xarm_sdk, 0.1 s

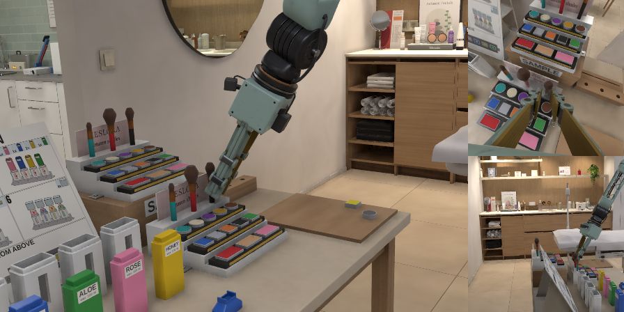R 803 -91 108, 49 13 -86, 26 -97 0, 23. Camera 93 798 455, 58 -77 -25, -81 -59 -5
arm.set_servo_cartesian([803.2, -91.2, 107.6, 179.8, -30.7, 15.2])
arm.set_gripper_position(113)

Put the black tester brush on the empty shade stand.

arm.set_servo_cartesian([782.6, -96.5, 144.2, 179.8, -30.7, 15.4])
